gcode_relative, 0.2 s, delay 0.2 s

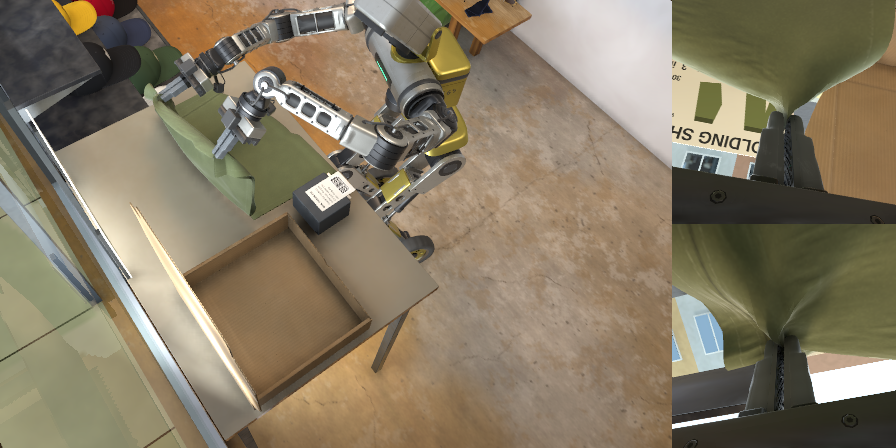R 702 -107 176, 93 27 -26, -28 96 0, 3. L 615 198 288, 68 19 -71, -27 96 0, 3. Base. Camera 678 1009 1403, -20 -43 -88, -94 34 5

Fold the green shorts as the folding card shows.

T1 G91 G1 X-1.4 Y0.0 Z-6.8 A0.0 B0.0 C0.0 S0.0
T2 G91 G1 X-4.6 Y-0.8 Z-13.9 A0.0 B0.0 C0.0 S1.5
